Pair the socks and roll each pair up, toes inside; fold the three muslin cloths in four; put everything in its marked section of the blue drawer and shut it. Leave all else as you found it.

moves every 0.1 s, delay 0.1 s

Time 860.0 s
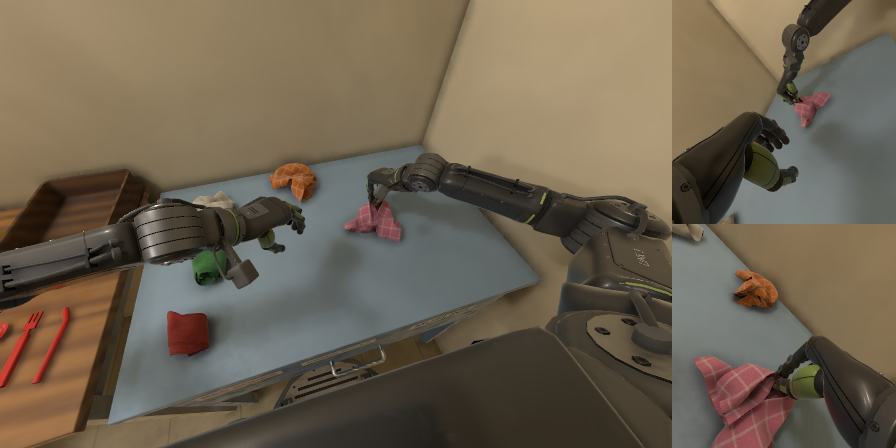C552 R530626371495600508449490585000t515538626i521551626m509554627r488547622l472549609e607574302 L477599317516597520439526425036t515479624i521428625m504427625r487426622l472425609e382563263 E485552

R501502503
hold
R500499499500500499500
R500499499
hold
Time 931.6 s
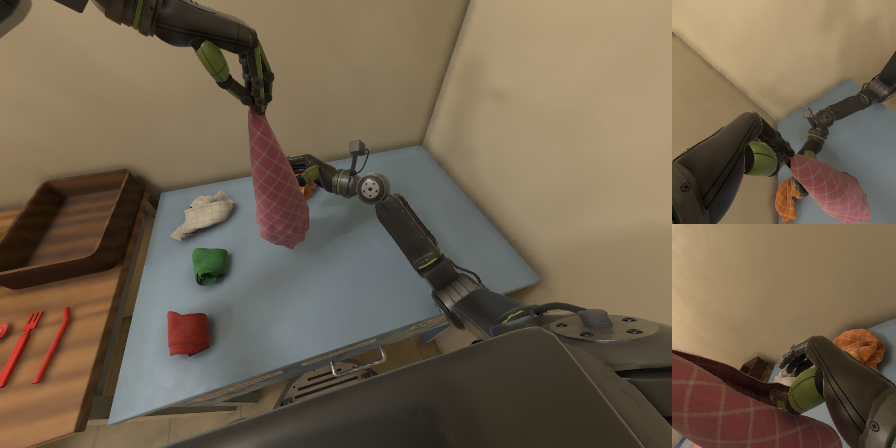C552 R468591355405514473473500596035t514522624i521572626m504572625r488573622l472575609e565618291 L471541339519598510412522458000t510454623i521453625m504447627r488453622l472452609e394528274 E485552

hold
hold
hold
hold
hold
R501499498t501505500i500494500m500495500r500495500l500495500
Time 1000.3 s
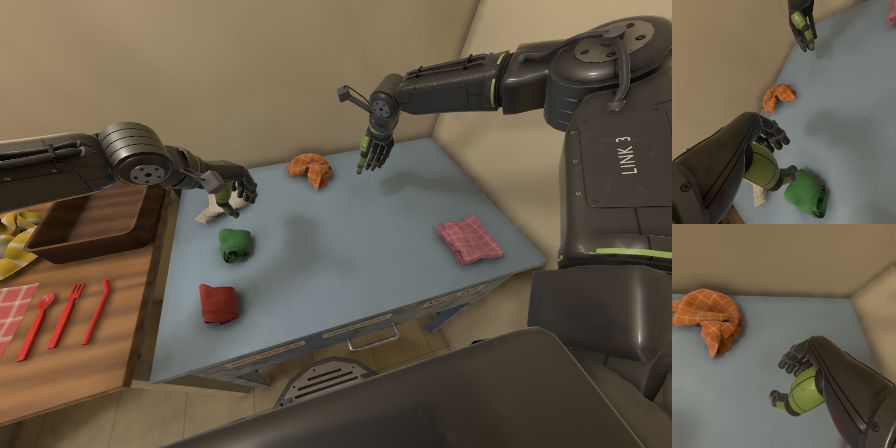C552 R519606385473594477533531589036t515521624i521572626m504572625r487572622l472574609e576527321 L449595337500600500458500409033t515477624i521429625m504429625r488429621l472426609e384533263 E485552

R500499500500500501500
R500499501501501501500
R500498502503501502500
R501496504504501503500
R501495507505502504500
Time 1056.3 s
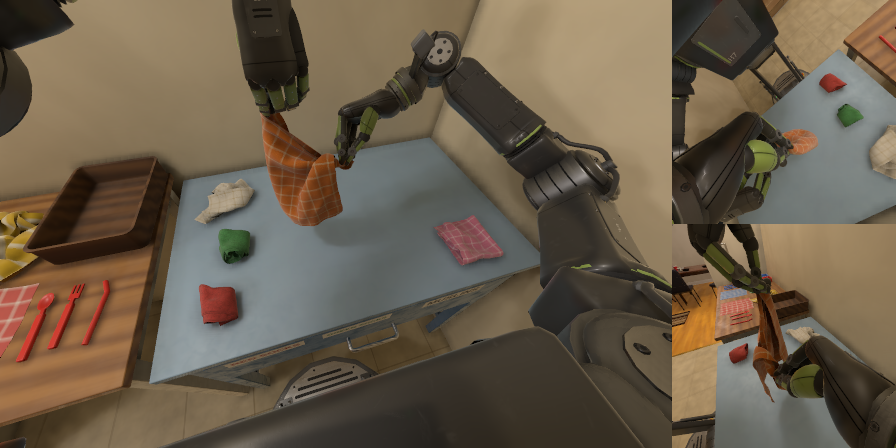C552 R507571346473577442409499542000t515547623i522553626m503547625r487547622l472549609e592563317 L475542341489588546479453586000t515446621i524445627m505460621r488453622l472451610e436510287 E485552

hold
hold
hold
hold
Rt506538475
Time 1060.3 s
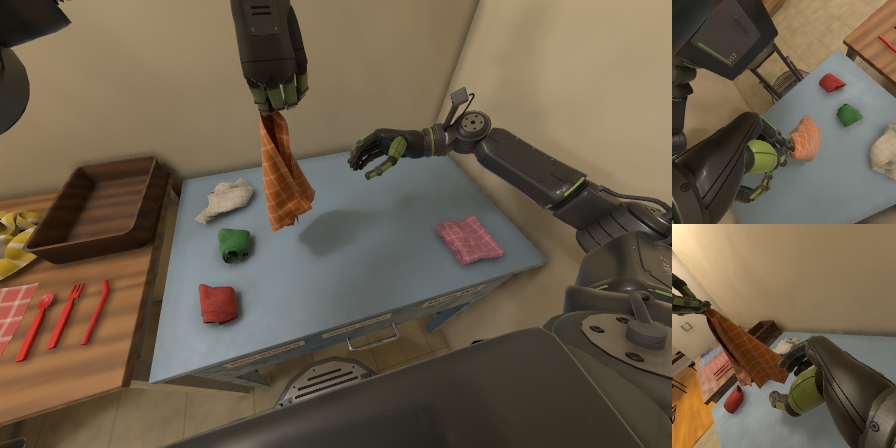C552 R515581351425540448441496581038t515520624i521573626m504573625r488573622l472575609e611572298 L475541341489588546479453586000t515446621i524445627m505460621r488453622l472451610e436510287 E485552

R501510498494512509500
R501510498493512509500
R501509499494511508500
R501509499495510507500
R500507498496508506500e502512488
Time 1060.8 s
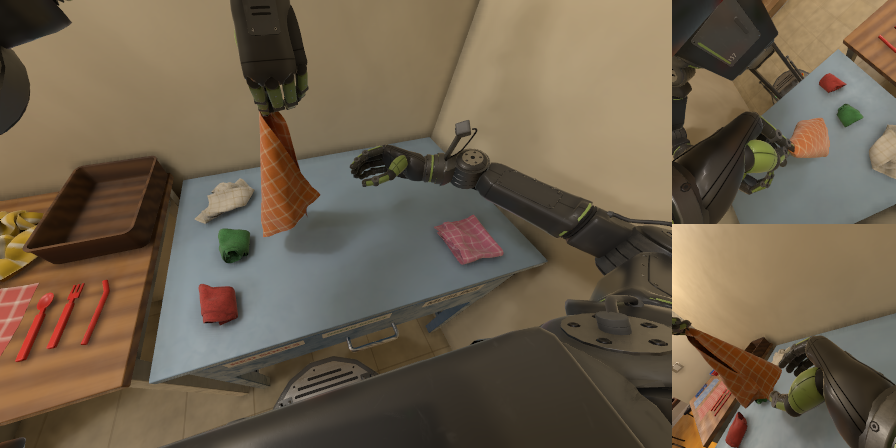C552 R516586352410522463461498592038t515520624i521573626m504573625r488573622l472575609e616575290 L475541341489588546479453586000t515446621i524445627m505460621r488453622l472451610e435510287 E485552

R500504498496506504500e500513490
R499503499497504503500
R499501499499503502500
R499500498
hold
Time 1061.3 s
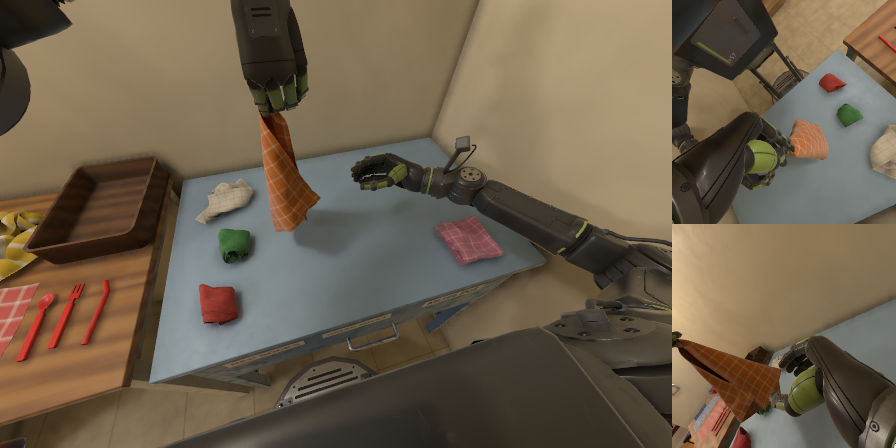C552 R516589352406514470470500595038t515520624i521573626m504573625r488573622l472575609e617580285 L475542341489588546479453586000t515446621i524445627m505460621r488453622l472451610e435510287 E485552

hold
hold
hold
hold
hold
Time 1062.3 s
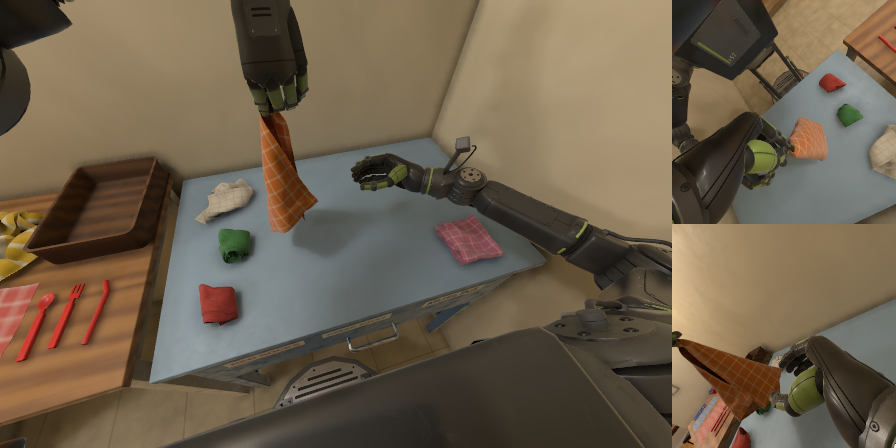C552 R516589352406514470470500595038t515520624i521573626m504573625r488573622l472575609e617580285 L475542341489588546479453586000t515446621i524445627m505460621r488453622l472451610e435510287 E485552

hold
hold
hold
hold
hold
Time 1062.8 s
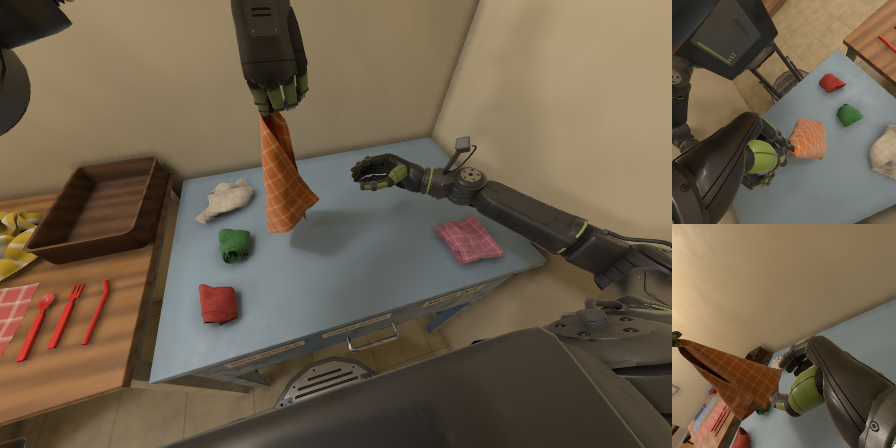C552 R516589352406514470470500595038t515520624i521573626m504573625r488573622l472575609e617580285 L475542341489588546479453586000t515446621i524445627m505460621r488453622l472451610e435510287 E485552

hold
hold
hold
hold
hold
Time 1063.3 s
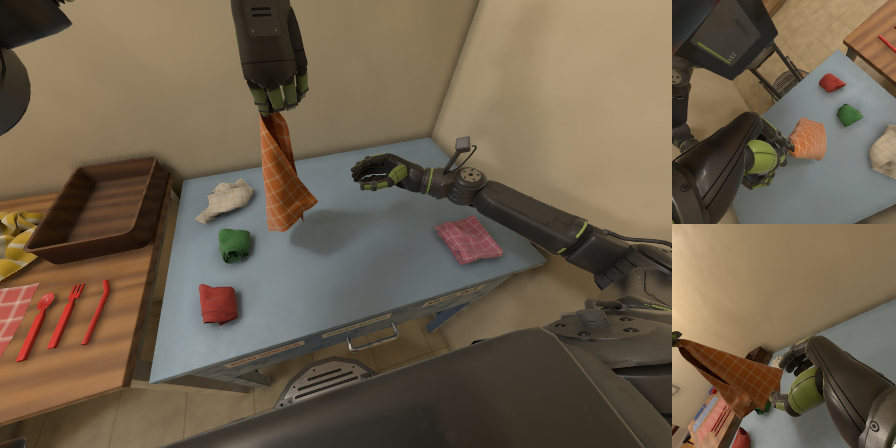C552 R516589352406514470470500595038t515520624i521573626m504573625r488573622l472575609e617580285 L475542341489588546479453586000t515446621i524445627m505460621r488453622l472451610e435510287 E485552

hold
hold
hold
hold
hold
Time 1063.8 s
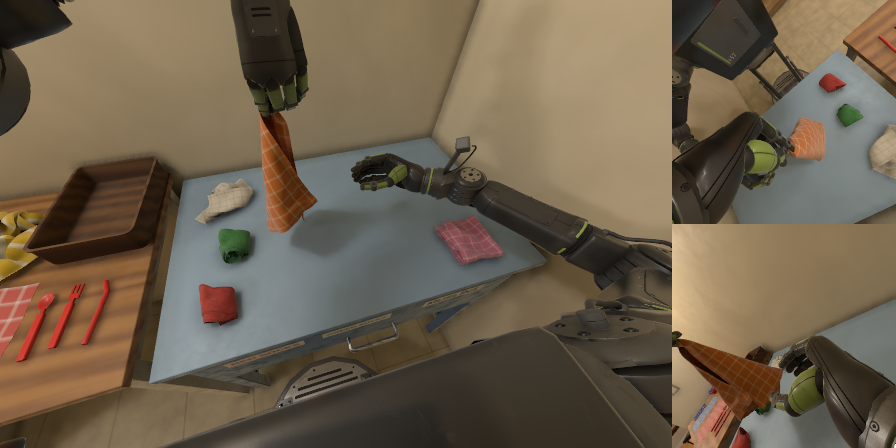C552 R516589352406514470470500595038t515520624i521573626m504573625r488573622l472575609e617580285 L475542341489588546479453586000t515446621i524445627m505460621r488453622l472451610e435510287 E485552

hold
hold
hold
hold
hold
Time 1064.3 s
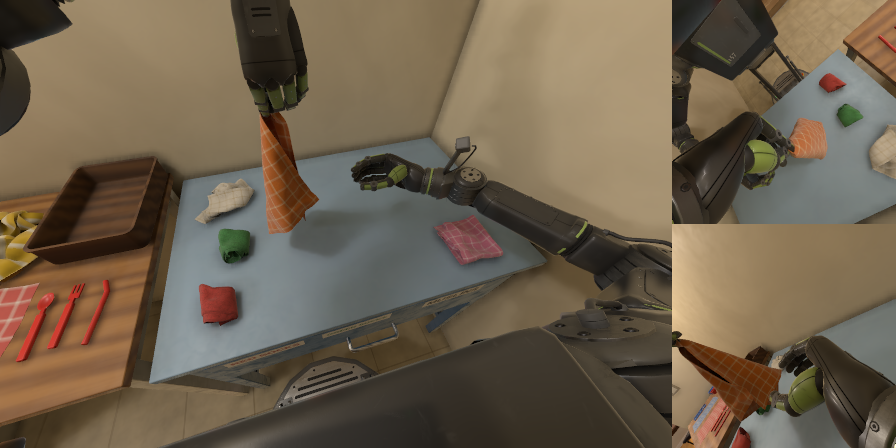C552 R516589352406514470470500595038t515520624i521573626m504573625r488573622l472575609e617580285 L475542341489588546479453586000t515446621i524445627m505460621r488453622l472451610e435510287 E485552

hold
hold
hold
hold
hold
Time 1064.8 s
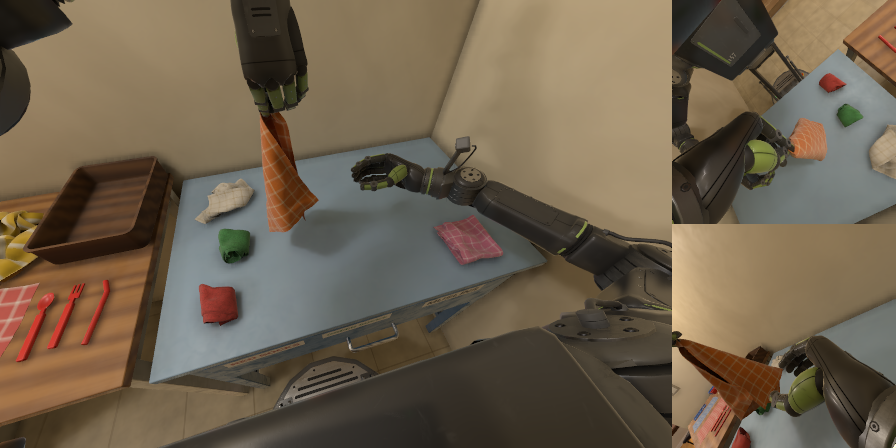C552 R516589352406514470470500595038t515520624i521573626m504573625r488573622l472575609e617580285 L475542341489588546479453586000t515446621i524445627m505460621r488453622l472451610e435510287 E485552

hold
hold
hold
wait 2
R498499498
R496498497e498505500
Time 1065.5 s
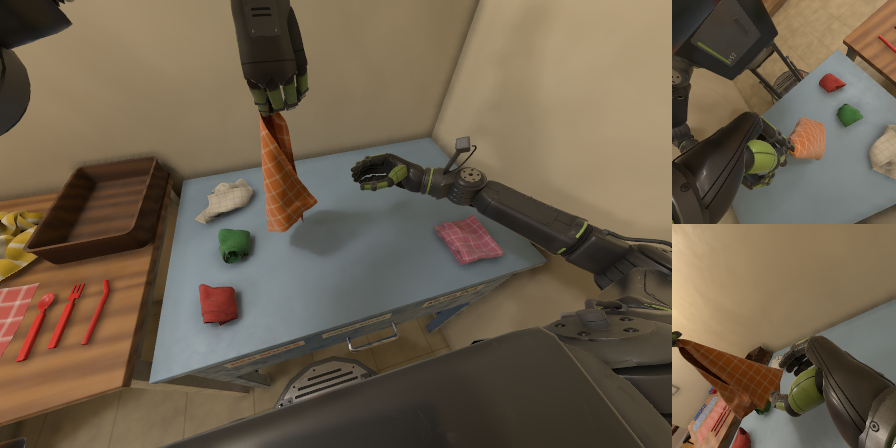C552 R516589352406514470470500595038t515520624i521573626m504573625r488573622l472575609e617581285 L475542341489588546479453586000t515446621i524445627m505460621r488453622l472451610e435510287 E485552

R494498495500499499500e497506500
R492499494
R489498492501499498500
R486498490501499498500
R484498489501499498500
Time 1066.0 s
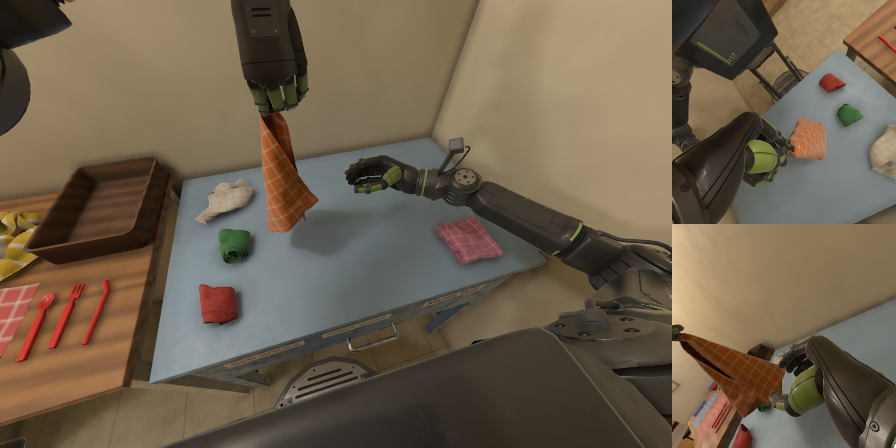C552 R511589348407517469468500595038t515520624i521573626m504573625r488573622l472575609e616581286 L475542341489588546479453586000t515446621i524445627m505460621r488453622l472451610e435510287 E485552

R483498488501498497500
R482498488501498497500
R483498488501498497500
R484498489501498497500
R486498490501499498500
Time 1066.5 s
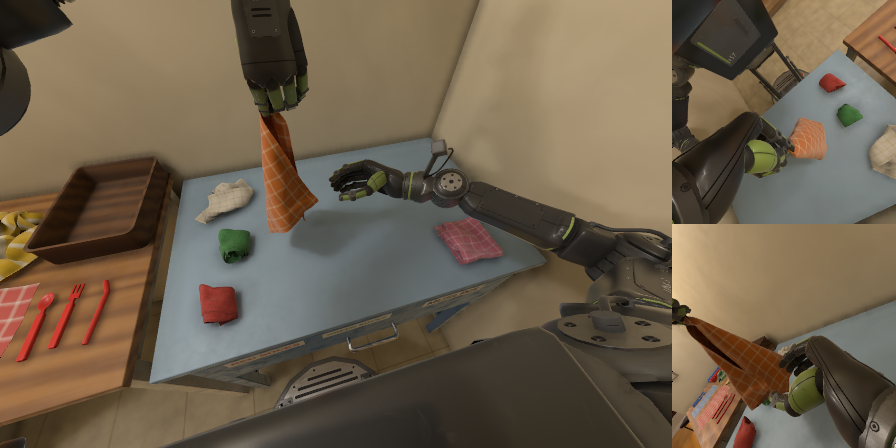C552 R503588343408521466465501594038t515520624i521573626m504573625r488573622l472575609e615579289 L475542341489588546479453586000t515446621i524445627m505460621r488453622l472451610e435510287 E485552

R488499491501499498500
R490499493
R493498495
R495498496
R497499497500499499500
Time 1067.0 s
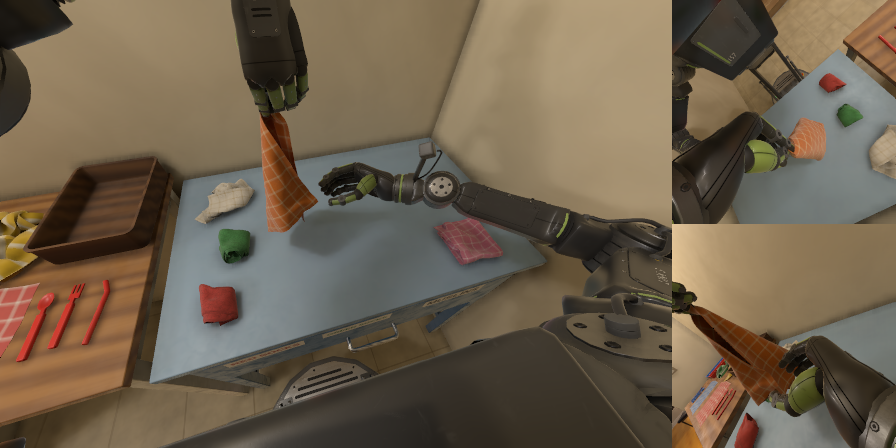C552 R498588340409523465464500593038t515520624i521573626m504573625r488573622l472575609e613577293 L475542341489588546479453586000t515446621i524445627m505460621r488453622l472451610e436510287 E485552

hold
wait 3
R498499498
R497499498
R495500498
R494500497
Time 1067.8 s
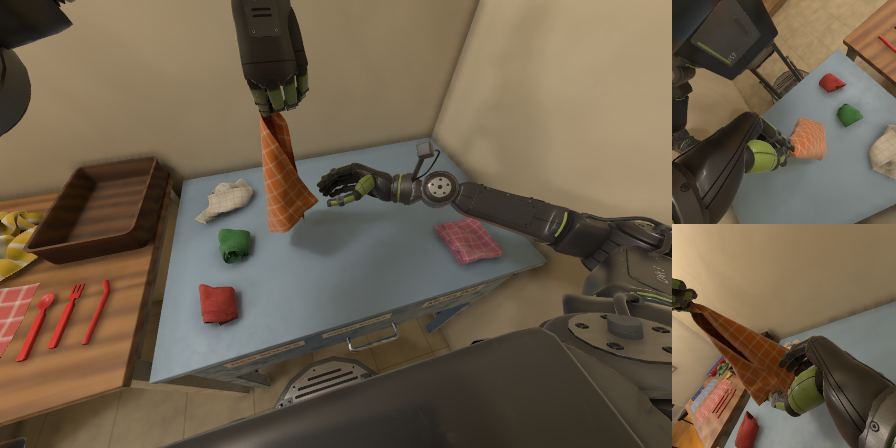C552 R497589340410524464463501593038t515520624i521573626m504573625r488573622l472575609e613577294 L475542341489588546479453586000t515446621i524445627m505460621r488453622l472451610e436510287 E485552

R492500496
R491501495501500500500
R489502495
R488502495
R489502496500501500500
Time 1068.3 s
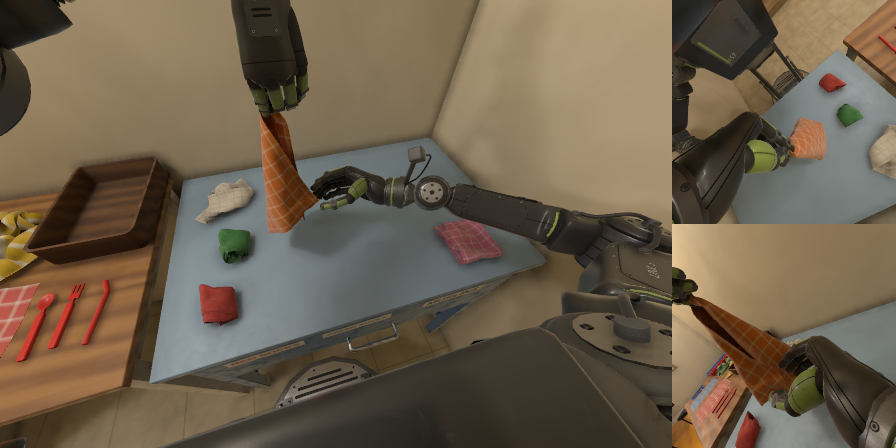C552 R493590338410524464463500593038t515520624i521573626m504573625r488573622l472575609e611576296 L475542341489588546479453586000t515446621i524445627m505460621r488453622l472451610e436510287 E485552

R490502496
R492501495
R494500496
R495500497
R496500497
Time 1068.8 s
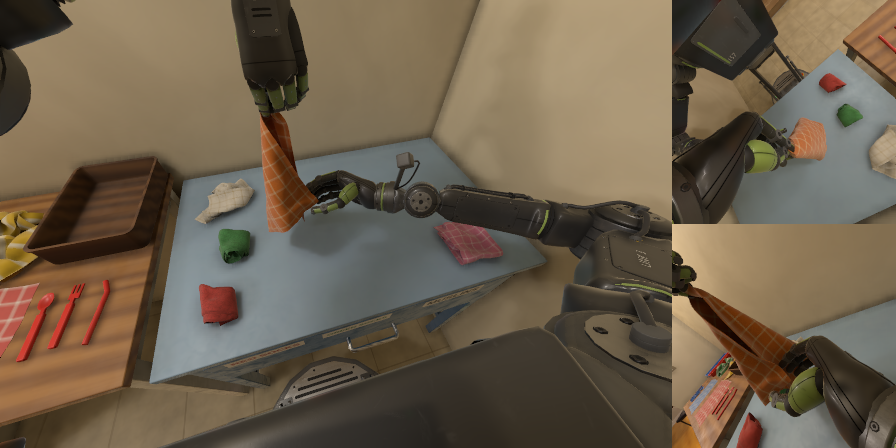C552 R489591337409524465464500593038t515520624i521573626m504573625r488573622l472575609e609573300 L475542341489588546479453586000t515446621i524445627m505460621r488453622l472451610e436510287 E485552

hold
hold
hold
Rt500505500i500494500m500495500r500495500l500495500
hold
Ri500494500m500495500r500495500l500495500
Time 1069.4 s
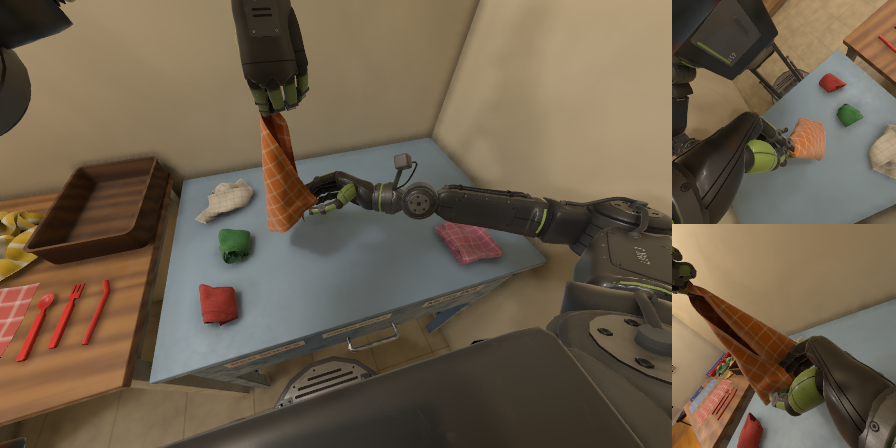C552 R488591336409524465464500593031t515524624i521569626m504570625r488570622l472572609e609573301 L475542341489588546479453586000t515446621i524445627m505460621r488453622l472451610e436510287 E485552

Rt500504500i500494500m500495500r500495500l500495500
Ri500494500m500495500r500495500l500495500
Rt500503500i500493500m500495500r500495500l500495500
Rt500504500i500493500m500495500r500495500l500495500
Ri500493500m500495500r500495500l500495500
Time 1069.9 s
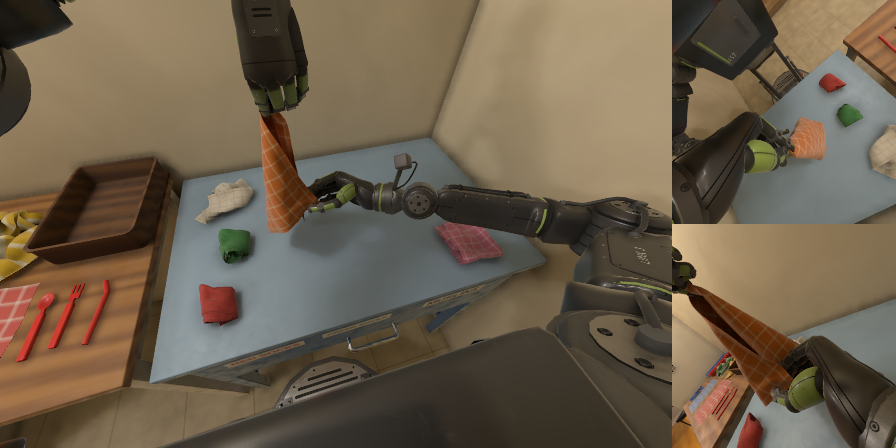C552 R488591336409524465464500593018t516528624i521559626m504563625r488562622l472564609e609573301 L475542341489588546479453586000t515446621i524445627m505460621r488453622l472451610e436510287 E485552

Rt499504500i500493499m500495500r500495500l500495500
Rt499504500i500493499m500495500r500495500l500495500
Rt500504500i500494499m500494500r500495500l500495500
Rt500505500i500495500m500494500r500495500l500495500
Rt500505500i500496499m500494499r500495500l500495500
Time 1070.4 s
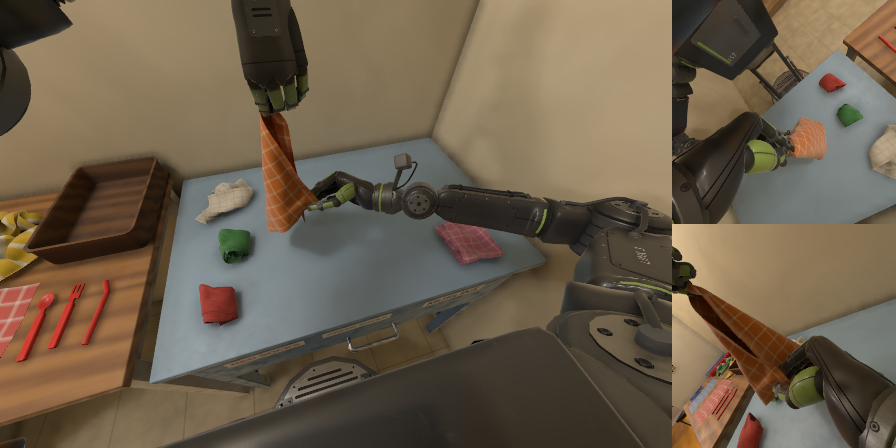C552 R488591336409524465464500593003t515534624i521550625m504554626r488554622l472556609e609573301 L475542341489588546479453586000t515446621i524445627m505460621r488453622l472451610e436510287 E485552

Rt500505500m500494499r500495500l500495500
Rt500506500m500495500r500495500l500495500
Rt500506499m500496500r500495500l501496500
Rt500507499
Rt501510497
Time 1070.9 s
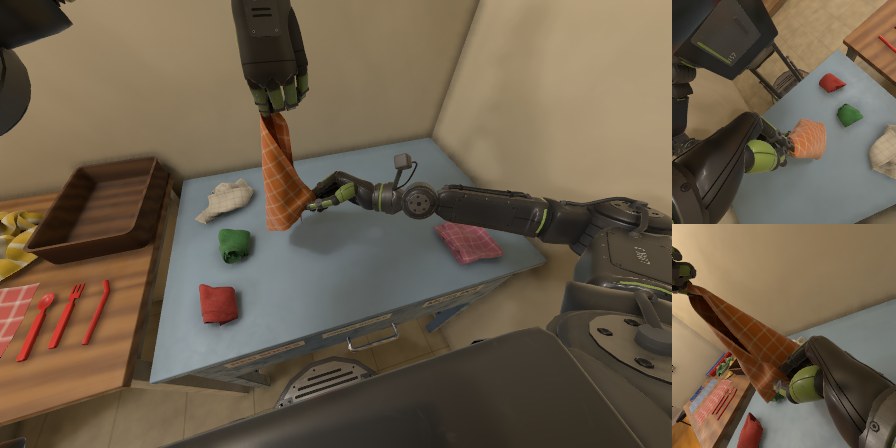C552 R488591336409524465464500593000t515537625i521550625m503548626r488548622l472550609e609573301 L475542341489588546479453586000t515446621i524445627m505460621r488453622l472451610e436510287 E485552

Rt503526489i499487494m501493496l500499500
Rt505540478i498478489m502489493
Rt506543474i496476488m502488493
hold
Ri497475487
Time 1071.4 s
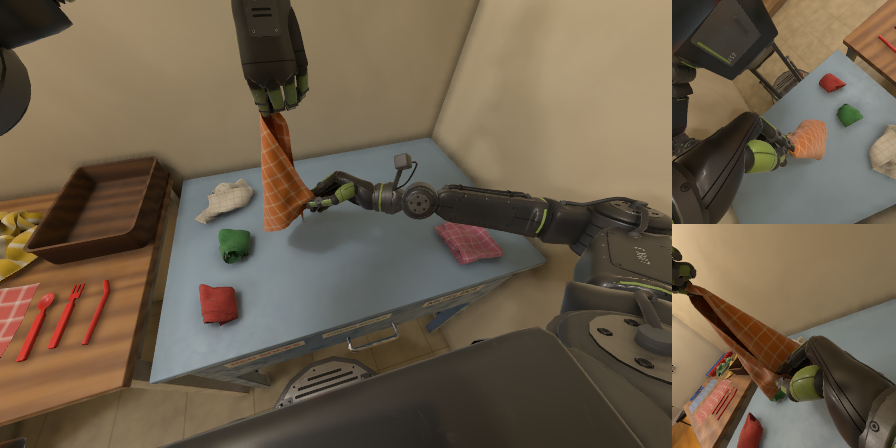C552 R488591336409524465464500593000t514544623i522551626m503547625r488546622l473549609e609573301 L475542341489588546479453586000t515446621i524445627m505460621r488453622l472451610e436510287 E485552

Rm502488493
hold
hold
Ri497474486
hold
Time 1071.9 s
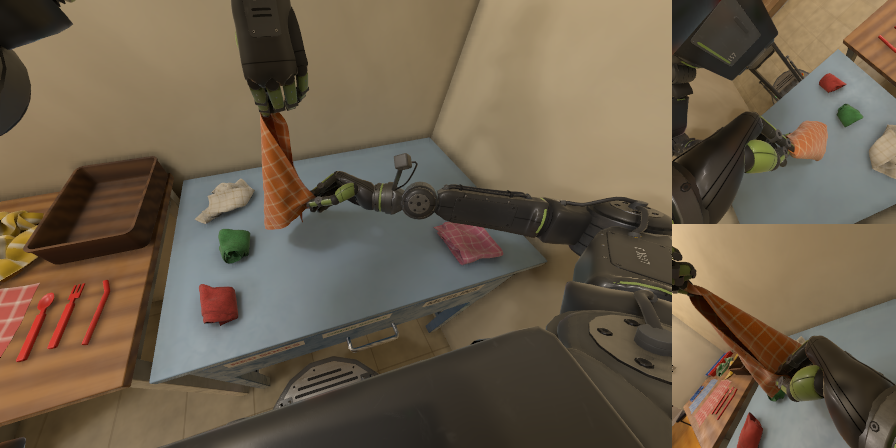C552 R488591336409524465464500593000t514544623i521551626m504547625r488546622l473549609e609573301 L475542341489588546479453586000t515446621i524445627m505460621r488453622l472451610e436510287 E485552

R498499498e499498502
Re499497502
hold
hold
hold
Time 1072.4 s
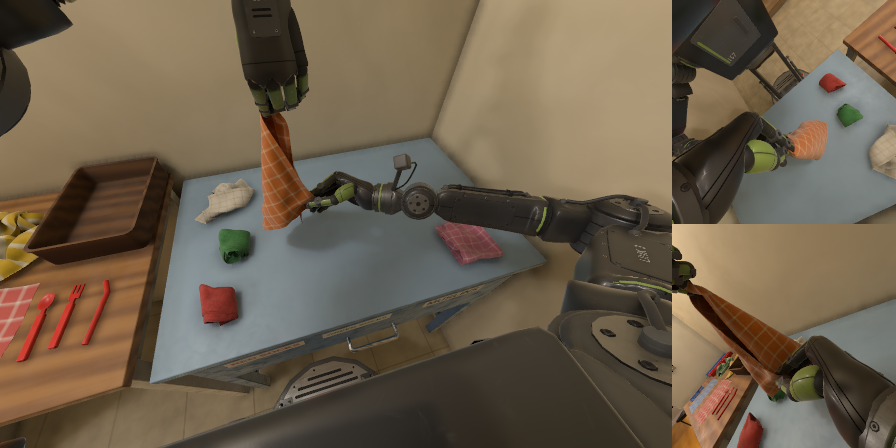C552 R488592336409524465464500593000t514544623i522551626m504547625r488546622l473549609e609572301 L475542341489588546479453586000t515446621i524445627m505460621r488453622l472451610e436510287 E485552

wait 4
R499498499 L499499499500499500500
R500498499501500499500 L499499499500497500500
R501498500501500498500 L499500498499495500500
R502497500501500497500 L498501498499493499500
R503496501501500497500 L498501499500491499500
R504496501501500496500e504487501 L497500500500488500500
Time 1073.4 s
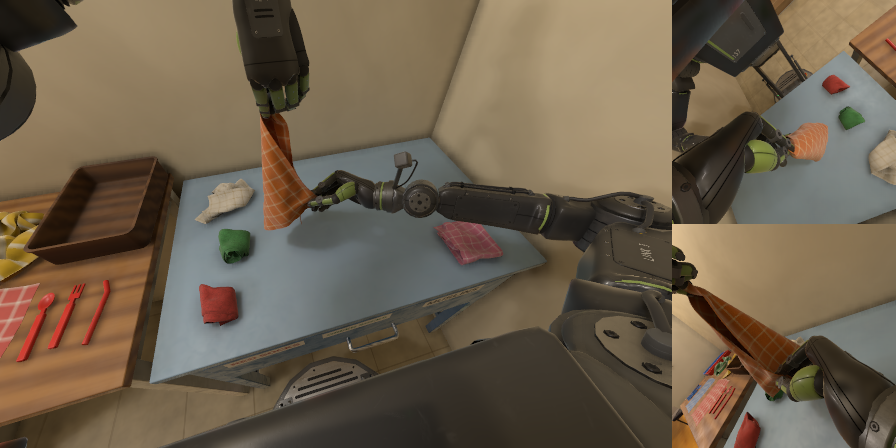C552 R489591337410527465464500593000t514544623i522551626m504547625r488546622l473549609e609570301 L475542341486589544473454585000t515446621i524445627m505460621r488453622l472451610e436510287 E485552

R506495502502501496500 L497501499499486500500
R507494503502501495500 L497501499498484499500
R507495503502501494500 L496501500499482499500
R507495504502501494500 L496502500499482499500
R507495503502500494500 L496502500499482499500e498500499
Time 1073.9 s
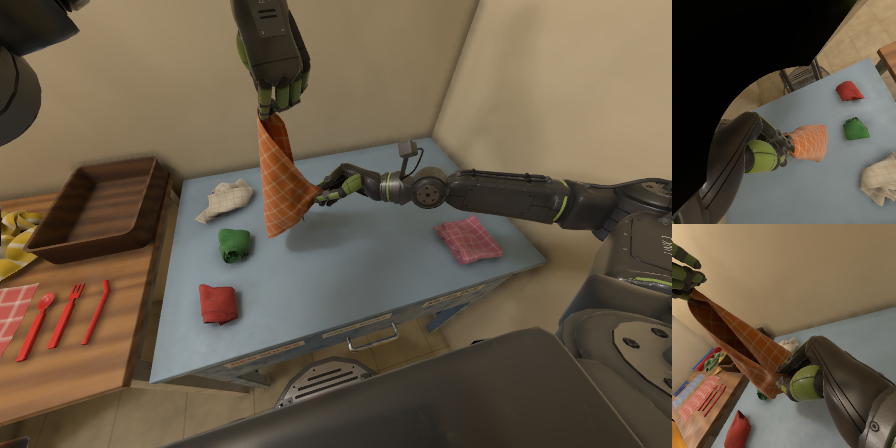C552 R493589339412535467465500594000t514544623i522551626m504547625r488546622l473549609e611563301 L473543342476590537450456575000t515446621i524445627m505460621r488453622l472451610e435511288 E485552

R507495503502500494500 L496502500499482499500e498499499
R507494503502501495500 L496501500499482498500e497500500
R507494503502501495500 L496502500498482498500
R506494503502500494500 L497502500498481498500
R505495503502500494500 L497502500499482498500
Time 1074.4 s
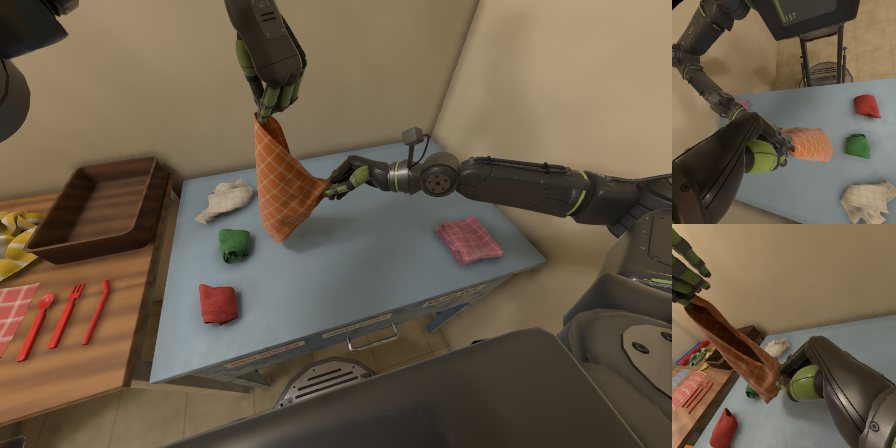C552 R498587342416545470466500594000t514544623i522551626m504547625r488546622l473549609e613560299 L471545342468592524427460555000t515446621i524445627m505460621r488453622l472451610e433512287 E485552

R505494503502501495500 L497502500499482498500
R506494503501501495500 L496503500498482498500
R506494502501500495500 L497503500498482497500
R505494503502500495500 L497503500498482497500e494499498
R505494503502501495500 L497502500499482497500
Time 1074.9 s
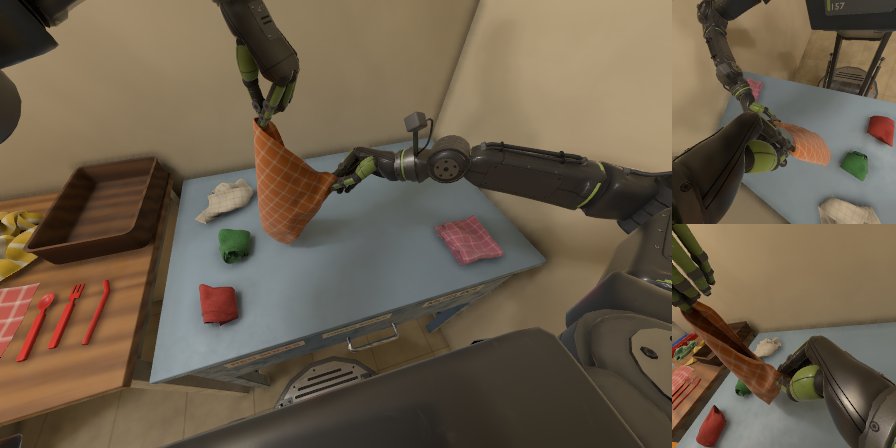C552 R502585345421554472467501594000t514544623i522551626m504547625r488546622l473549609e614557299 L470547342466594507410465525000t515446621i524445627m505460621r488453622l472451610e429513287 E485552

R505494502502501495500 L496502500499482498500
R505494502502500495500 L496503500498482497500
R504494503502500495500 L496503500498482497500
R505494503502500495500 L497503500499482497500
R505494502501500495500 L497503500500482497500
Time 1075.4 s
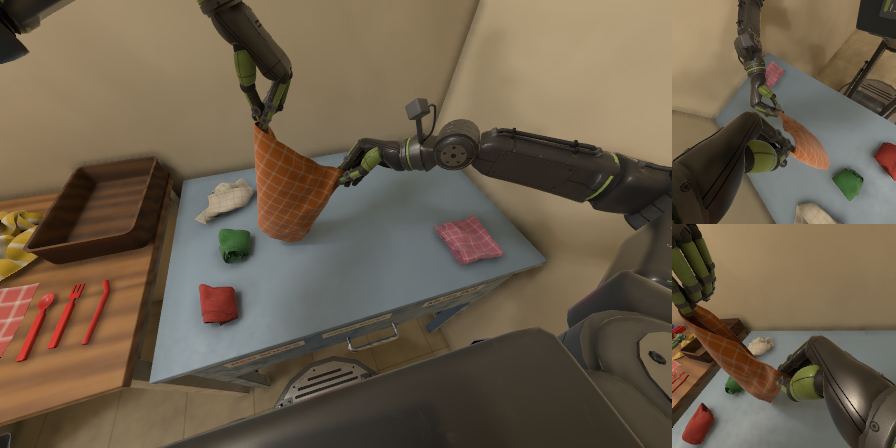C552 R505583347425561474468501595000t514544623i522551626m504547625r488546622l473549609e615555298 L469549343470595494405470497000t515446621i524445627m505461621r488453622l472451610e424513286 E485552

R505494503501501495500 L497503500500482497500e488498494
R504494503502501495500 L496503500500482497500
R504493502502500495500 L496503499500482496500
R504493502502500495500 L497503499501482496500
R504493503502501495500 L497503500501482496500e488496491
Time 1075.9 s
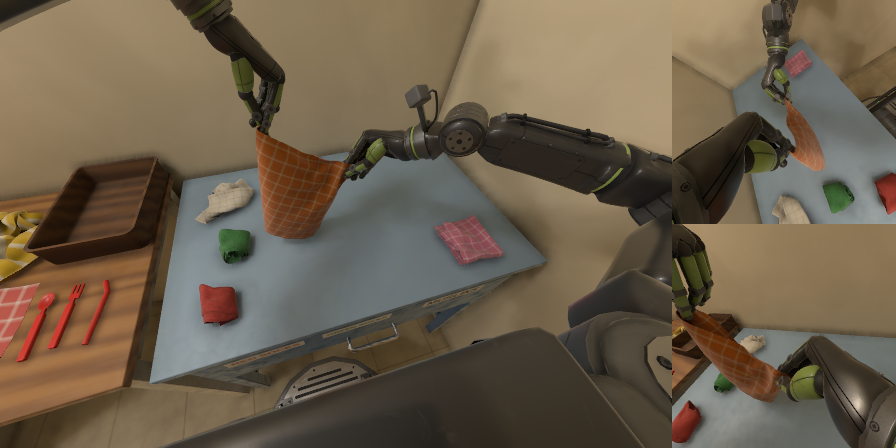C552 R508580349431569477469501595000t514545623i522551626m504547625r488546622l473549609e615553299 L468551343480597485409475466000t514446621i524445627m505461621r488453622l472451610e416513282 E485552

R504493503502501495500 L497504499501482496500
R504493502501500495500 L497504499501482496500
R504493502501500495500 L497503499502482496500
R504493503502501495500 L497503499502482496500
R504493503502501495500 L497504499501482496500e492493489
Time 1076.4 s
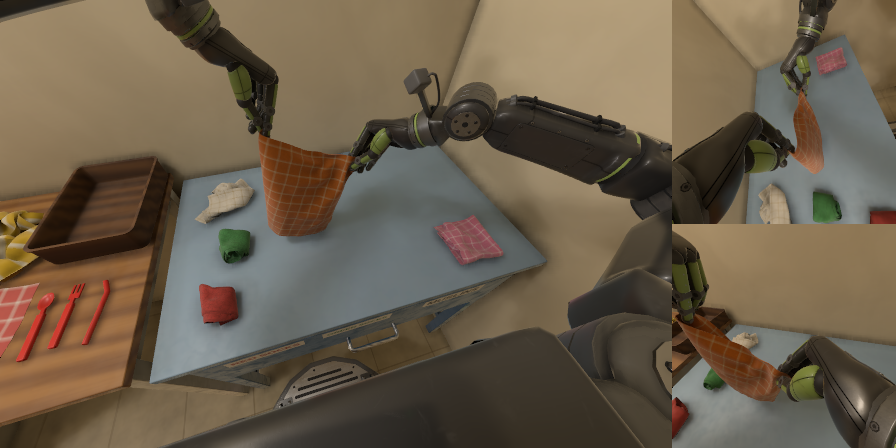C552 R511577351437575479470501595000t514545623i522551626m504547625r488546622l473549609e614551299 L467554343493598482425483437000t514446621i524446627m505461620r488453622l472451610e409510277 E485552

R504493503502500495500 L497504499501482496500
R504492503502500495500 L497504499502482497500
R503493502502500495500 L497504499502482497500
R503492502502501495500 L498505499503482497500t507470479
R503492503502501495500 L498505499503482497500e501486488
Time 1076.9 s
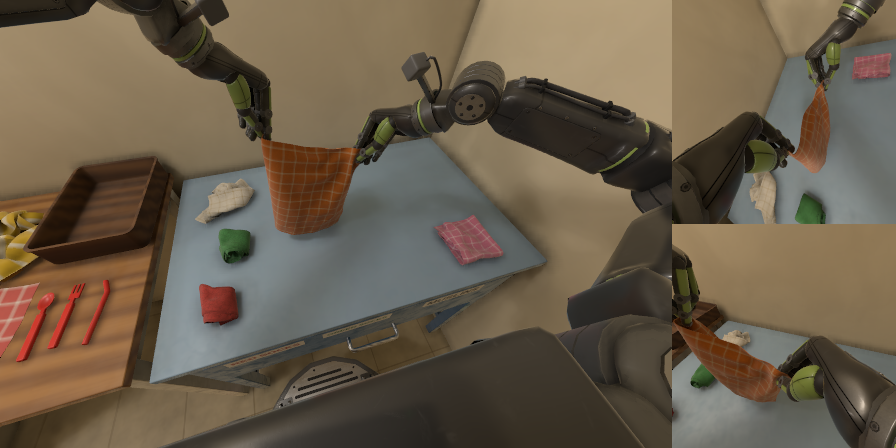C552 R514574354445582483471500596000t514545623i522551626m504547625r488546622l473549609e613549301 L467557344507599485452490413000t514445621i524446627m505462620r488453622l472451610e405505269 E485552

R503492503502500495500 L498504498503482497500
R503491503502500495500 L499505498503482498500
R503491503502501494500 L499505499503481498500
R503491503502501494500e496492504 L499505499503481498500
R503491503502501495500e496491504 L499505499503482498500e511489495
